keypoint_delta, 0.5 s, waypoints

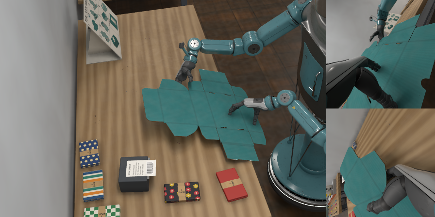R 13 1251 1386, 12 1 -99, -61 79 -6, 73, tips 15 3 124, 21 91 126, 4 91 125. L 265 1335 1254, -41 91 -6, 88 37 -31, 96, tips 15 13 123, 21 -106 124, 4 -106 125. Base. Camera 2119, -5 71 71, 100 7 0

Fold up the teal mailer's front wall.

R504493492502503500500501500t500501500i500501500m500500500 L450483494600480511582561509t500499500i500500500
